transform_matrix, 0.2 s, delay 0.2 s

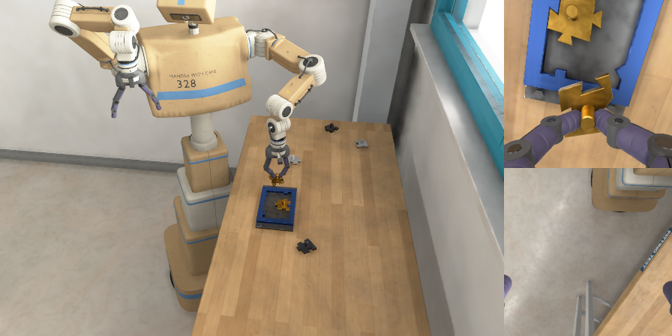R 304 -275 436, 0 0 -100, 0 100 0, 126, tips 0 -74 146, 0 74 147. L 391 202 94, 0 0 -100, -21 -98 0, 6, tips 0 12 146, 0 -11 146. Base. Camera 1637 -319 1186, -75 25 -62, 33 95 -1
right matrix: -1.000 0.001 -0.001 0.304 0.001 1.000 0.000 -0.275 0.001 0.000 -1.000 0.436; gripper: 0.126; thumb: 0.000 -0.074 0.146; index: 0.000 0.074 0.147
left matrix: 0.978 -0.208 -0.005 0.391 -0.208 -0.978 0.000 0.202 -0.005 0.001 -1.000 0.094; gripper: 0.006; thumb: 0.000 0.012 0.146; index: 0.000 -0.011 0.146
base: 0.000 0.000 0.000

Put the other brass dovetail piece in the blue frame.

right matrix: -1.000 0.001 0.000 0.304 0.001 1.000 0.001 -0.275 0.000 0.001 -1.000 0.436
left matrix: 0.873 -0.487 0.000 0.415 -0.487 -0.873 -0.005 0.176 0.002 0.004 -1.000 0.083; gripper: 0.000; thumb: 0.000 -0.012 0.134; index: 0.000 0.023 0.125
